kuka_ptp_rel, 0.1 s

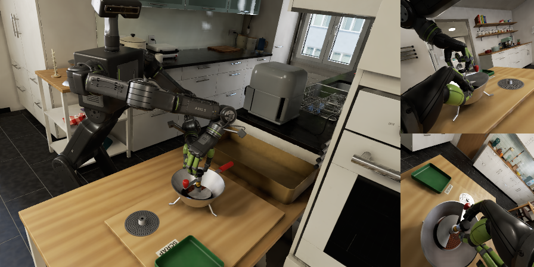R joints 96 18 -112 56 90 -111 153, 557 -252 976, 0 -2 -100, -49 -87 2, 36, tips 15 21 124, 24 72 125, 7 72 125, -10 41 66, -22 39 59. L joints 52 15 -79 86 29 -11 51, 481 -186 930, 7 -72 -69, -63 51 -59, 0, tips 15 -42 123, 24 -50 124, 6 -53 124, -10 -43 56, -22 -42 51. Torso joints 449. Base. Camera 766 -1016 1527, -25 86 -45, 94 33 10

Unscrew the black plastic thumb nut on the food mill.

R: PTP_REL {A1 1.43, A2 1.08, A3 -1.76, A4 3.89, A5 -0.73, A6 2.39, A7 -2.93}
R: GRIP(15.5)
R: SET_thumb({thumb_x 0.0, thumb_y -3.2, thumb_z 0.1})
R: SET_index({index_x 0.0, index_y 2.8, index_z 0.1})
R: SET_middle({middle_x 0.0, middle_y 3.3, middle_z 0.1})
